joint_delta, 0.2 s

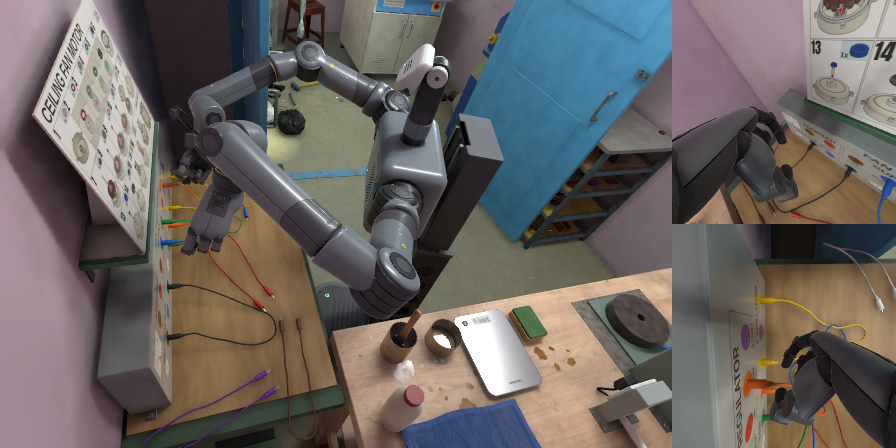R joints 102 38 -105 67 -56 54 -35, 658 59 166, 31 78 -55, -9 -55 -83, 17, tips 18 23 108, 26 70 109, 6 43 74, -13 40 66. L joints 98 104 -72 108 -97 107 -69, 475 373 343, 22 -15 -96, -7 -99 14, 18, tips 17 -22 108, 26 -70 109, 6 -44 75, -13 -40 67. Torso joints 645. Base. Camera 259 825 951, -5 -67 -74, -98 -9 16

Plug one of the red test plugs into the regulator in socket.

R515537506547486528446502t500499500i500501500m500501502r500500501 L500500500500500500500501t500500500i500500500m500500500r500500500
